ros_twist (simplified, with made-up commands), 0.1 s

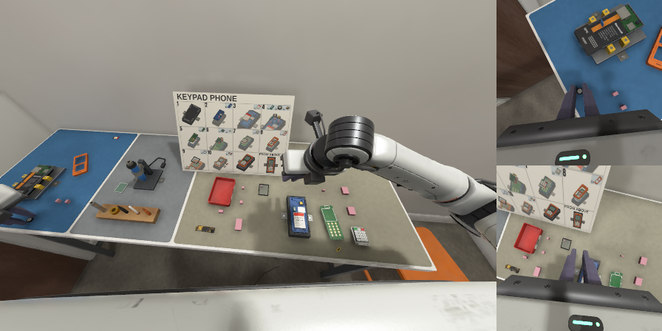R 422 -137 142, 37 10 -92, 4 -99 -10, 16. L 371 734 18, 19 38 -91, 89 -46 0, 17. Base. Head -2 52. Camera 145 -2 559, 62 -2 -79, -3 -100 0

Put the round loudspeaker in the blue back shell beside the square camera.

right_twist: {linear: {x: 0.000, y: 0.000, z: 0.000}, angular: {x: 0.00, y: 0.00, z: 0.00}}
right_gripper: {position: 0.016}
left_twist: {linear: {x: 0.000, y: 0.000, z: 0.060}, angular: {x: 0.00, y: 0.00, z: 0.00}}
left_gripper: {position: 0.014}
cmd_vel: {linear: {x: 0.000, y: 0.000}, angular: {z: 0.00}}
head: {pan: 0.00, tilt: 0.00}
